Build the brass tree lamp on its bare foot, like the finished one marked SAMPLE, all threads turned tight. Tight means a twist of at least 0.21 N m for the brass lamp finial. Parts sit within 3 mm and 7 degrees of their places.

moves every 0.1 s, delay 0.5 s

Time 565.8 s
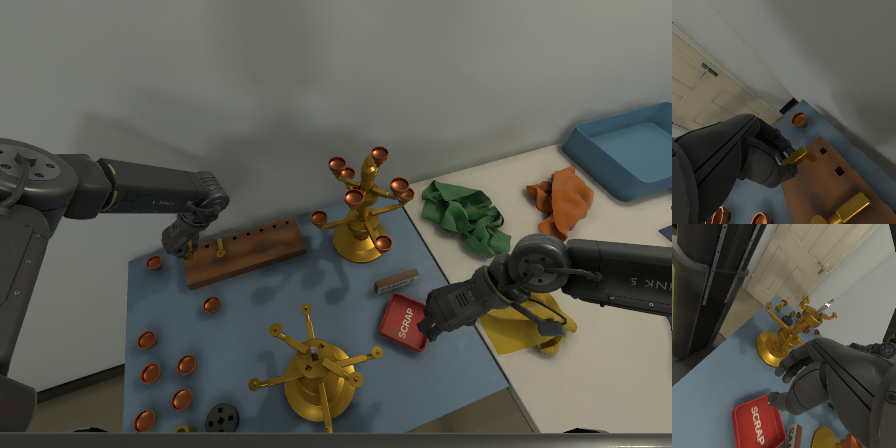C554 R545633291500600500403500475020t513523605i520556605m505556606r492534555l482533550e623556264 L416655347501600501595499530007t512471604i520452606m505451605r492467549l482466544e414559305 E500554

L562489462500498500500e546486513
L554488465499487500500e537492509
L545487470499475500500e524499505
L536487475499464499500t502488496r499499500e511503502
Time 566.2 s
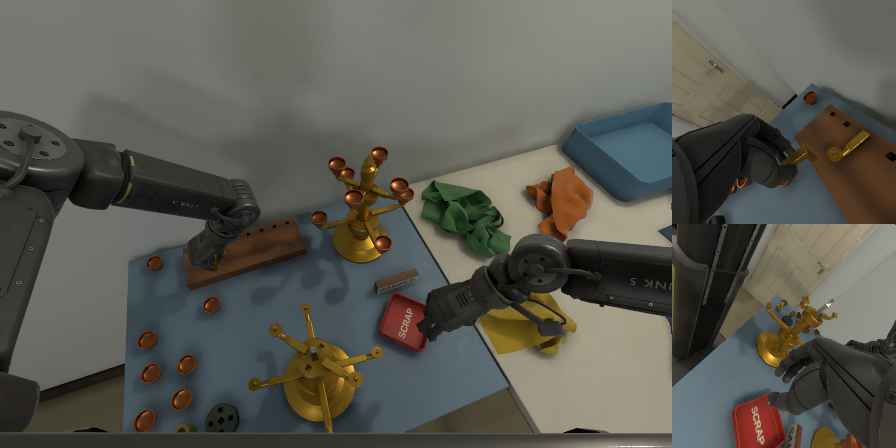C554 R545633291500600500403500475020t513523605i520556605m505556606r492534555l482533550e622556264 L434651336500600501595500530007t512472604i520452606m505451605r492466548l482465543e419553309 E500554

L529487480499458499500e507496501
L524488482499455499500e501495500
L521489485500454499500
L520489485500454499500
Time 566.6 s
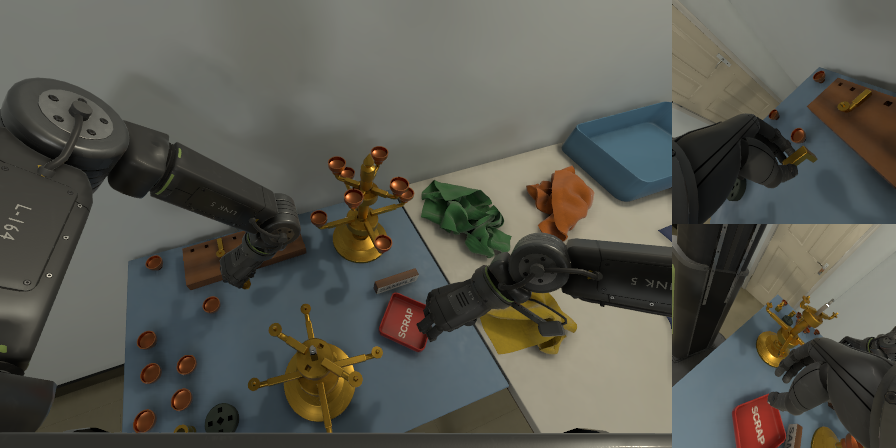C554 R545633291500600500403500475020t513523605i520556605m505556606r492534555l482533550e622556264 L454648325500600501594500533007t512472604i520452606m505451605r492465547l482465543e432548313 E500554

L518489487500454499500
L516488487499453499500
L516488487499453499500
L515487487500453499500
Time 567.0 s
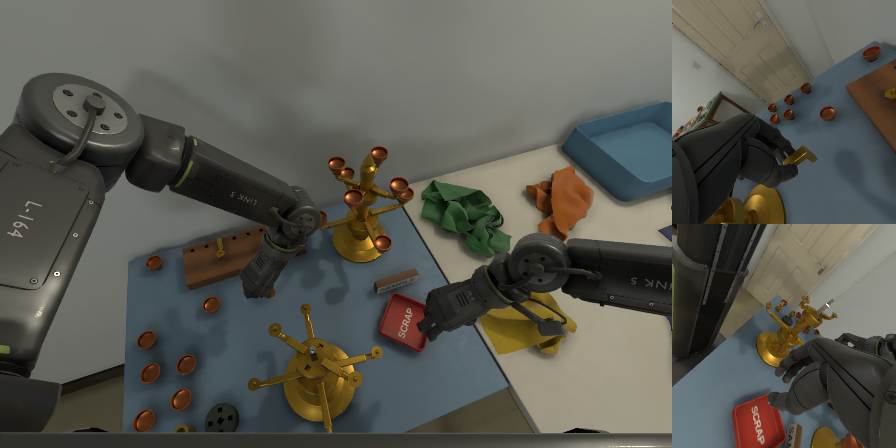C554 R545633291500600500403500475020t513523605i520556605m505556606r492534555l482533550e622556264 L464644317500600500573500569007t512472604i520452606m505451605r491465547l482465543e436548313 E500554

L515486487500454499500e465501489
L515485487500454499500e461503486
L515484487500454499500
L515483487500453499500
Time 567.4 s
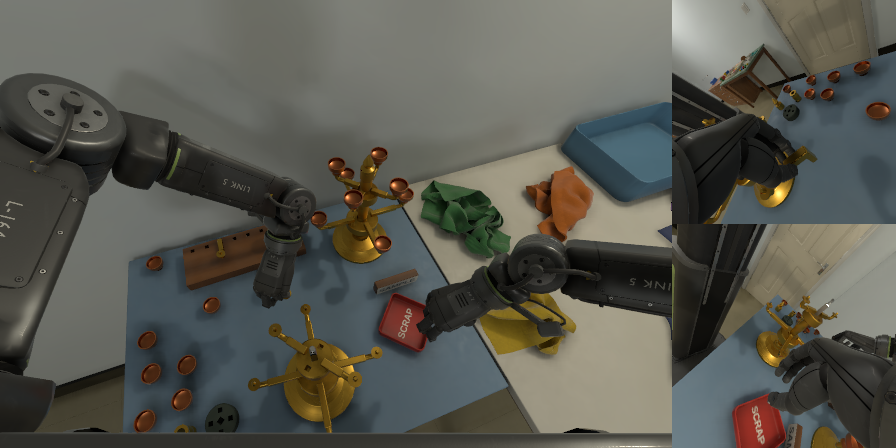C554 R545634291500600500403500475020t513523605i520556605m505556606r492534555l482533550e622556264 L470641313500600501531499595007t512472604i520452606m505451605r491465547l482465543e430547312 E500554

L515481486500453499500
L517479484500453499500e470488484
L519475482500456499500e474487485
L526467476500466498500e487482491
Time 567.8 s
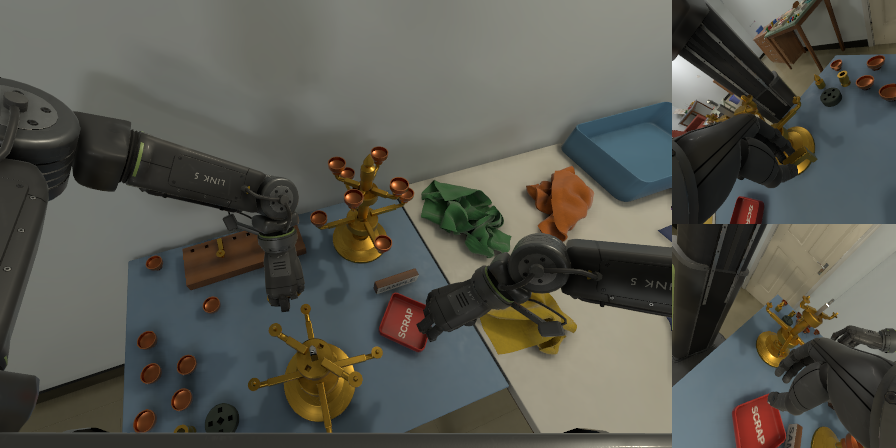C554 R545633291500600500403500475020t513523605i520556605m505556606r492534555l482533550e622556264 L475636309500600501480499598007t512472604i520452606m505451605r491465547l482465543e420546310 E500554

L532459471499478498500
L535452467
L533453468499495499500
L526471472
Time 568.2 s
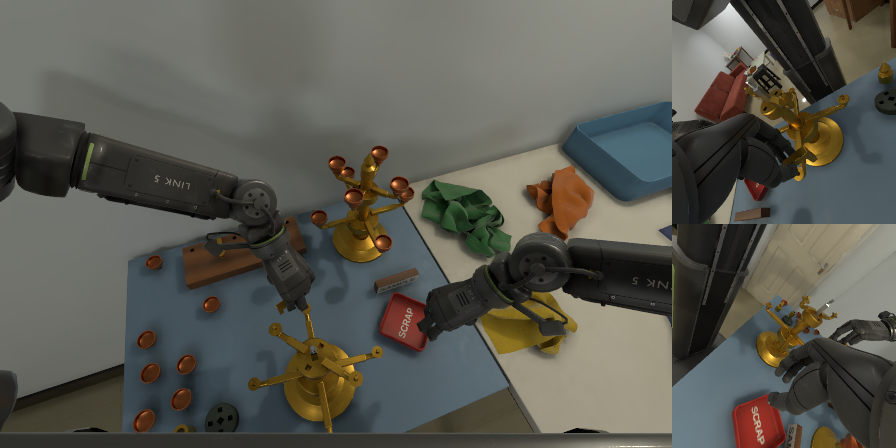C554 R545633291500600500403500475020t513523605i520556605m505556606r492534555l482533550e623556264 L480630305499600502435498576007t512472604i520452606m505451605r491465547l482465543e411543305 E500554

L518493479
L510510487
L504516493
L501513497
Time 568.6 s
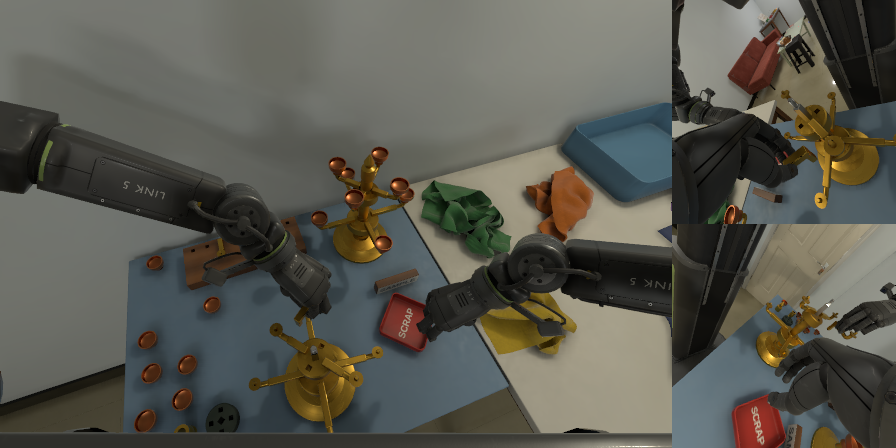C554 R545633291500600500403500475020t513523605i520556605m505556606r492534555l482533550e623556264 L490619297500600502415499553007t512472604i520452606m505451605r491465547l482465543e410535304 E500554

hold
L499503499
hold
hold
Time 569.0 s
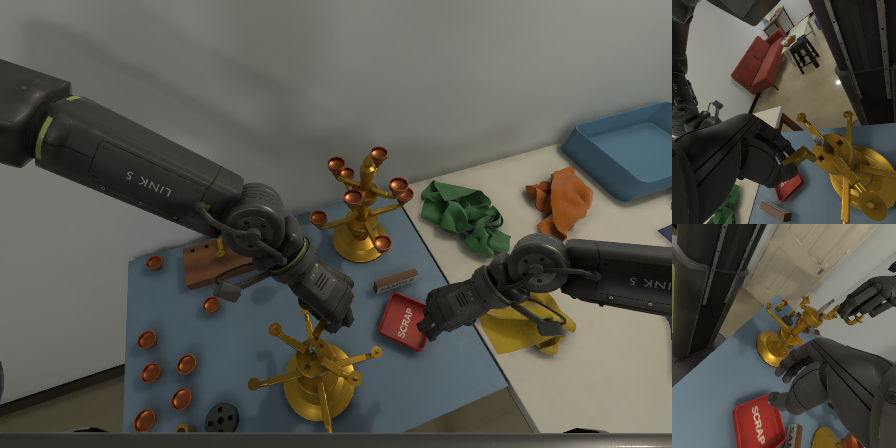C554 R545633292500600500403500475020t513523605i520556605m505556606r492534555l482533550e622556265 L496614290500600501414499551007t512472604i520452606m505451605r491465547l482465543e417527306 E500554

hold
hold
hold
hold
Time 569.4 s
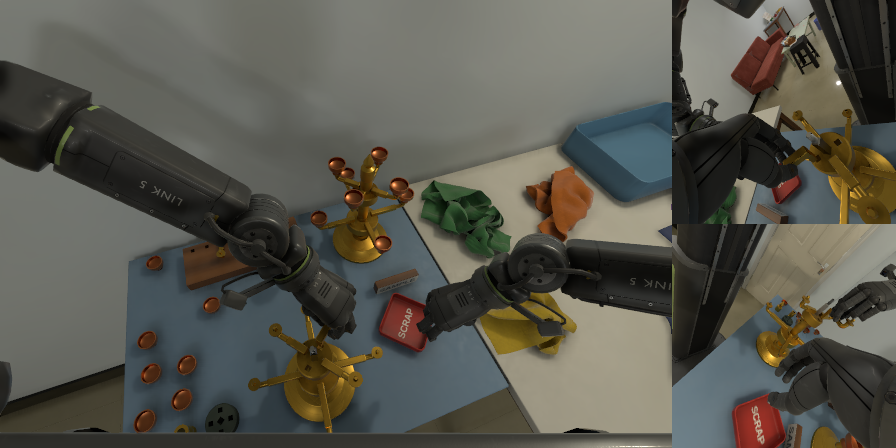C554 R545633291500600500403500475020t513523605i520556605m505556606r492534555l482533550e622556264 L497617289500600501414500551007t512472604i520452606m505451605r491465547l482465543e419529307 E500554

L499500498497499500500
L499502498495498500500
L499504498495498499500
L499505499
L499505499
L500505499
L500505498
